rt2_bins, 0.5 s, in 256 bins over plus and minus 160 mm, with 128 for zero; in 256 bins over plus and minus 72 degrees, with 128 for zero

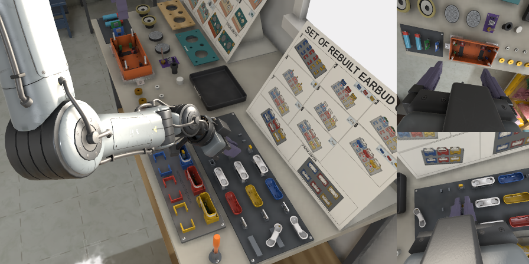R 385 -260 802, 65 0 -76, 0 -100 0, 10. L 240 270 945, 0 0 -100, 0 -100 0, 94. Base. Camera 87 -785 1552, 24 61 -75, 93 -36 0

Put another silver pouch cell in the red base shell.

0 119 125 151 128 128 128 236 128 128 128 128 128 128 0 128 128 128
